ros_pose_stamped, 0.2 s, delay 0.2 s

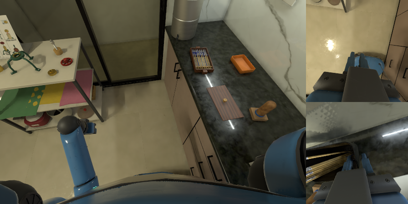R 148 -906 930, 6 -26 -96, -100 1 -7, 30. L 405 288 889, 26 -1 -97, 0 -100 1, 17. Base. Head -6 57. Camera 99 -8 1607, 54 -5 -84, -10 -100 0
right_pose: {position: {x: 0.1477, y: -0.9057, z: 0.9299}, orientation: {x: 0.693, y: -0.708, z: 0.117, w: 0.072}}
right_gripper: {position: 0.0301}
left_pose: {position: {x: 0.4045, y: 0.2884, z: 0.8891}, orientation: {x: 0.991, y: 0.003, z: 0.132, w: 0.003}}
left_gripper: {position: 0.0171}
base: {forward: 0.0000, left: 0.0000, turn_left: 0.000}
head: {pan: -0.099, tilt: 1.002}

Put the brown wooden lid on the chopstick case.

right_pose: {position: {x: 0.1711, y: -0.8822, z: 0.9912}, orientation: {x: 0.708, y: -0.692, z: 0.121, w: 0.069}}
left_pose: {position: {x: 0.4046, y: 0.2886, z: 0.8890}, orientation: {x: 0.991, y: 0.003, z: 0.132, w: 0.003}}
base: {forward: -0.0001, left: -0.0001, turn_left: 0.000}
